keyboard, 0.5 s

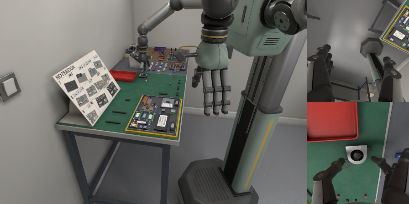R -75 578 1403, 0 100 0, 19 0 98, 66, tips 0 -43 145, 23 103 129, 0 41 147, -23 102 129. L 143 261 468, 0 100 0, -17 0 98, 126, tips 0 76 145, 23 -74 147, 0 -74 147, -23 -74 147. Base. Camera 620, 0 52 85, 100 0 0

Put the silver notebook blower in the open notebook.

R> f6
